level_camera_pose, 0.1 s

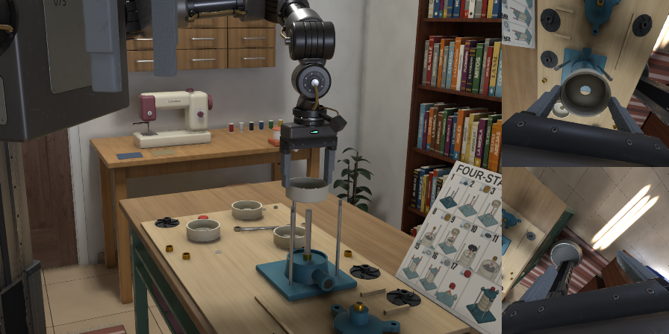R -94 43 478, 0 100 0, -22 0 -98, 110. L 120 330 1133, -1 100 -1, -93 -1 -37, 88. Base. Camera 579, 0 26 97, 100 0 0
R476511370500600500478500402110 L530583533499600499407499463088 B500500500

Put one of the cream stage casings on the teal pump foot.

R477511369 L532587535500600500408500460084
